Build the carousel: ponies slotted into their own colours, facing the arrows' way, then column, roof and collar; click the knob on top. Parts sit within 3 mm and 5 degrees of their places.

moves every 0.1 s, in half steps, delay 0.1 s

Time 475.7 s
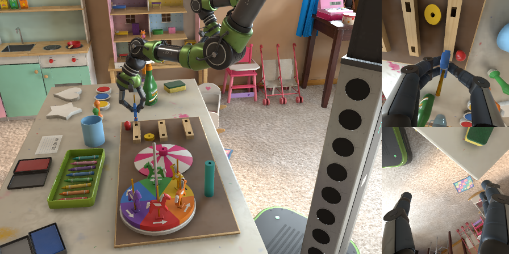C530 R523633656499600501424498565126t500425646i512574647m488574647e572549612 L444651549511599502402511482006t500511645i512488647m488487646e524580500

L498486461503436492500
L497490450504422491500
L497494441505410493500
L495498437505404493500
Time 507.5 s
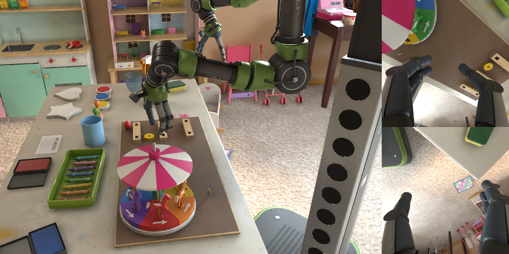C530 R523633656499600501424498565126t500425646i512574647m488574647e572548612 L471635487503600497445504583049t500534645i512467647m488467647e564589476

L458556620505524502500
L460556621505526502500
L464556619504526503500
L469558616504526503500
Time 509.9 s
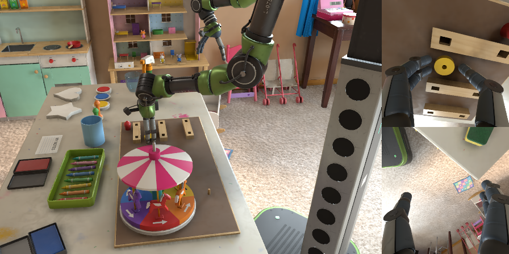C530 R524633656499600501424498565126t500425646i512574647m488574647e572549612 L458671530500600500474500597050t500534645i512466647m488467647e539587483

Lt500496500i500505500m500504500
Lt500495500m500505500
Lt500495500
Lt500495500i500505500m500505500
Lt500495500i500505500m500505500
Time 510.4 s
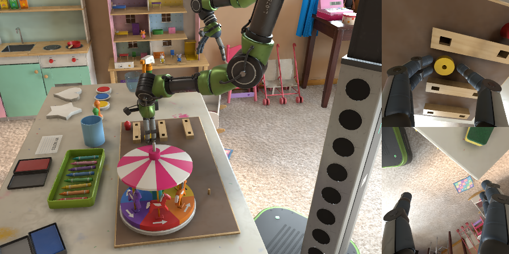C530 R523633656499600501424498565126t500425646i512574647m488574647e572549612 L458671530500600500474500597042t500529646i512470647m488470647e539587483

Lt500495500i500505500m500505500
Lt500495500i500505500m500505500
Lt500495500i500505500m500505500
Lt500495500i500505500m500505500
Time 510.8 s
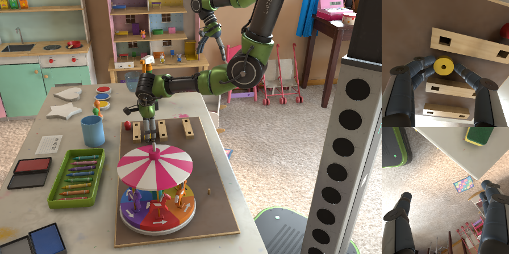C530 R523633656499600501424498565126t500425646i512574647m488574647e572549612 L458671530500600500474500597033t500524646i512474647m488474647e539587483

Lt500499500i500501500m500501500
Lt500493498i500505499m500505499
L504502498t500487495i500509497m500510497
L504500498t500483493i500513496m500513496
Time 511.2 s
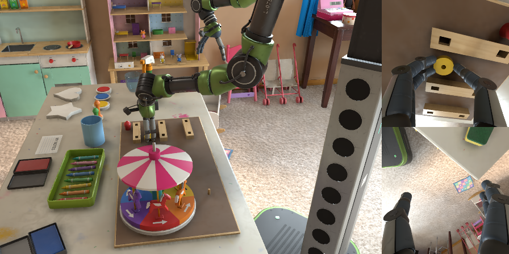C530 R523633656499600501424498565126t500425646i512574647m488574647e572549612 L458671530500600500474500597029t500522645i512476647m488475647e539587483

L504490498m500513496
L504478496i500514496m500514496
L504458485500498500500t500485495
L506442468500494500500
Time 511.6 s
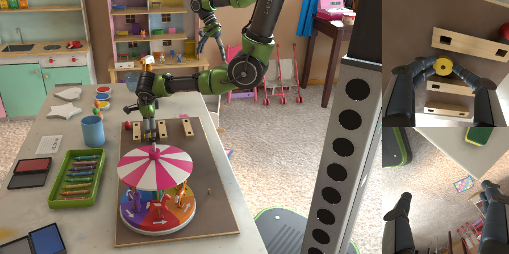C530 R523633656499600501424498565126t500425646i512574647m488574647e572549612 L459668529500600500474500596028t500521645i512476647m488475647e541587482

L510430444500490500500
L514424421500486500500
L517424404500484500500
L518424394497482499500
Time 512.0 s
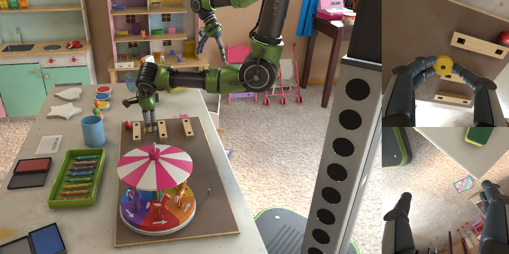C530 R523633656499600501424498565126t500425646i512574647m488574647e572549612 L460655518500600501467499594028t500521645i512476647m488475647e549589478

L518428390497482499500
L518428390497482499500
L518430390497484499500
L518428390497484499500
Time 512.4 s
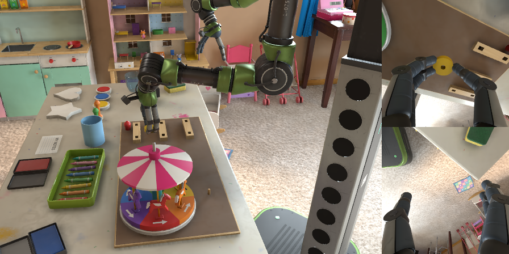C530 R523633656499600501424498565126t500425646i512574647m488574647e572548612 L463643499500600500457500590028t500521645i512476647m488475647e557589476

L519428387497484499500
L519428387497484499500
L519430387497486499500
L517432388497486499500
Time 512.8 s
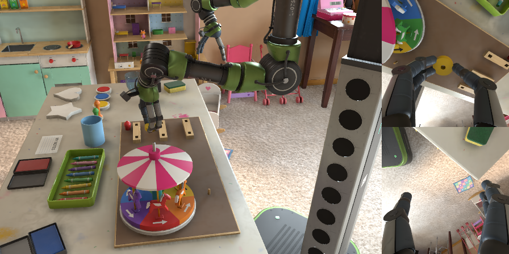C530 R523633656499600501424498565126t500425646i512574647m488574647e572548612 L467630479500600499449501586028t500521645i512476647m488475647e560589477

L516434386497484499500
L517436384496482497500
L519440383496482497500
L519444383498482496500
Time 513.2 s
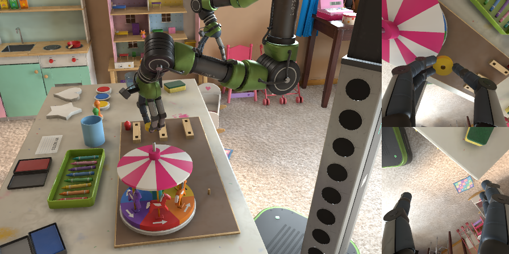C530 R523633656499600501424498565126t500425646i512574647m488574647e572548612 L470619460501600498440502580028t500521645i512476647m488475647e557589476

L517452388499482498500
L516462398499482498500
L515474414497484499500
L511486434497488499500
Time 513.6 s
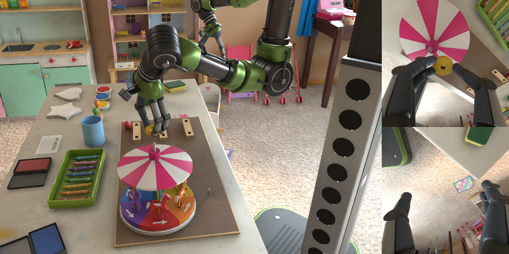C530 R523633656499600501424498565126t500425646i512574647m488574647e572548612 L473612442502600498432502573028t500521645i512476647m488475647e551589472

L509500455500492500500
L505510475500496500500
L504510489
L503506496
